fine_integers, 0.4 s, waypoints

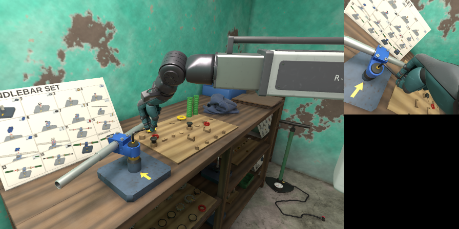R 553 411 160, 2 -10 -99, 98 18 0, 0, tips 15 39 122, 24 55 121, 6 54 123, -8 28 67, -17 31 59. Base. Camera 16 683 433, 78 -52 -36, -55 -84 2
55336,41056,15976,19629,23493,-1055,1,1474,3949,12250,2353,5514,12120,561,5385,12329,-774,2801,6682,-1668,3060,5855,0,0,0

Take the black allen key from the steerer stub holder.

55314,41117,16155,19484,23414,-1219,0,1603,5337,11707,2260,5003,11985,549,4673,11995,-867,2918,6279,-1670,3060,5725,-13,13,0
